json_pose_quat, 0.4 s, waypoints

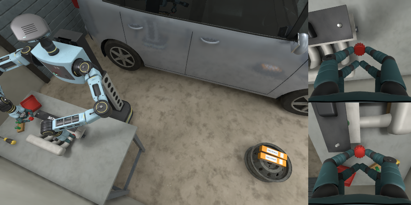R 443 -199 977, 0 0 -100, 100 -5 0, 20, tips 19 -18 130, 19 18 131, -19 6 126, -19 -5 126. L 471 193 972, -1 0 -100, 17 98 0, 21, tips 19 18 131, 19 -19 131, -19 -7 127, -19 8 127. Base. Camera 511 877 1950, -42 -21 -88, -34 94 -6
{"right": {"position": [0.443, -0.199, 0.977], "rotation": [0.002, -0.725, -0.689, 0.001], "gripper": 0.020, "thumb": [0.019, -0.018, 0.130], "index": [0.019, 0.018, 0.131], "middle": [-0.019, 0.006, 0.126], "ring": [-0.019, -0.005, 0.126]}, "left": {"position": [0.471, 0.193, 0.972], "rotation": [0.002, -0.088, -0.996, 0.002], "gripper": 0.021, "thumb": [0.019, 0.018, 0.131], "index": [0.019, -0.019, 0.131], "middle": [-0.019, -0.007, 0.127], "ring": [-0.019, 0.008, 0.127]}, "base": [0.000, 0.000, 0.000]}

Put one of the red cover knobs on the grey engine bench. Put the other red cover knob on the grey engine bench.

{"right": {"position": [0.484, -0.223, 0.944], "rotation": [-0.002, -0.965, -0.264, -0.003], "gripper": 0.006, "thumb": [0.018, -0.002, 0.124], "index": [0.019, -0.007, 0.120], "middle": [-0.019, -0.004, 0.121], "ring": [-0.019, 0.005, 0.121]}, "left": {"position": [0.523, 0.217, 0.904], "rotation": [-0.003, -0.278, -0.961, 0.001], "gripper": 0.006, "thumb": [0.019, 0.002, 0.125], "index": [0.017, 0.007, 0.119], "middle": [-0.019, 0.004, 0.122], "ring": [-0.019, -0.003, 0.122]}}
